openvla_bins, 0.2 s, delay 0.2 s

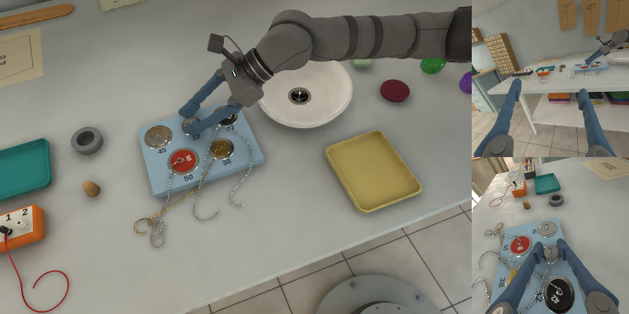R -94 -76 664, -75 51 42, -28 -82 49, 30. L -57 388 269, -56 -66 50, 80 -28 53, 124. Camera 572, -4 -50 -86

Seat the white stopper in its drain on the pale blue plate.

128 128 128 128 128 128 93 128 128 128 128 128 128 255
